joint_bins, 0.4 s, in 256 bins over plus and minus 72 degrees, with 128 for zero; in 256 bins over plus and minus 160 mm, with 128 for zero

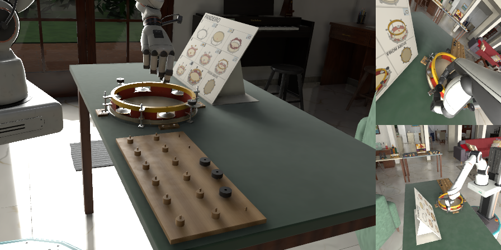R joints -21 47 77 -57 101 110, 637 103 55, -1 1 -100, -36 -93 0, 14, tips 24 42 154, 24 92 156, 9 62 98, -14 58 85, -31 56 77. Torso joints 489. Base. Camera -146 -936 426, 61 69 -38, 76 -64 6

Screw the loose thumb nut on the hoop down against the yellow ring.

126 104 169 116 67 114 25 128 128 128 128 128 128 127 129 130 128 128 132 128 128 130 128 128 128 128
